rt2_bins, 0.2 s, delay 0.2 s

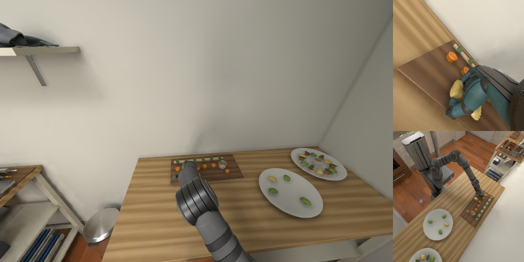R 609 151 8, 0 0 -100, 100 1 0, 26, tips 13 13 91, 13 67 91, 5 36 62. Base. Camera 29 151 688, 85 -8 -52, -9 -100 0

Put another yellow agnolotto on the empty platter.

0 128 128 133 128 128 128 183 128 128 128 128 126 128 128 128 127 128 128 128
